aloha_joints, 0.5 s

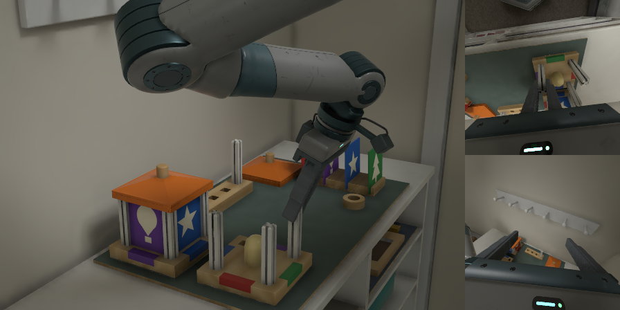R joints 68 25 -33 140 -122 100 43, 550 -36 623, 65 58 -50, 66 -75 0, 128. L joints 60 43 -109 133 27 -91 123, 419 226 123, 34 15 -93, -39 92 1, 17. Torso joints 875. Camera -307 895 577, 76 -56 -34, -60 -80 -1
[1.039, 0.759, -1.907, 2.323, 0.467, -1.584, 2.145, 0.13, 1.180, 0.435, -0.573, 2.439, -2.132, 1.750, 0.757, 1.00, 0.875]

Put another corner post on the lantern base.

[1.021, 0.755, -1.910, 2.299, 0.449, -1.567, 2.141, 0.00, 1.180, 0.435, -0.573, 2.439, -2.132, 1.749, 0.756, 1.00, 0.875]
